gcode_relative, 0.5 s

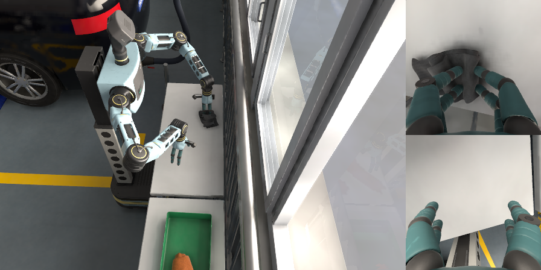R 334 -237 124, 0 0 -100, -35 -94 0, 112, tips 18 -66 131, 19 66 131, -19 66 131, -19 -66 131. L 468 172 23, 2 -15 -99, -11 98 -15, 17, tips 19 8 131, 19 -25 130, -19 -26 130, -19 10 132. Base. Camera 459 -1157 1462, 0 62 -79, 100 3 2

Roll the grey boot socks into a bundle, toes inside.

T1 G91 G1 X0.6 Y0.6 Z-0.1
T2 G91 G1 X6.0 Y-22.6 Z44.8 A14.4 B1.5 C3.1 S8.8
T2 M100 (thumb) 0.0 -5.2 -1.3
T2 M100 (index) 0.0 4.4 -0.7
T2 M100 (middle) 0.0 2.9 -0.8
T2 M100 (ring) 0.0 -6.6 -2.2
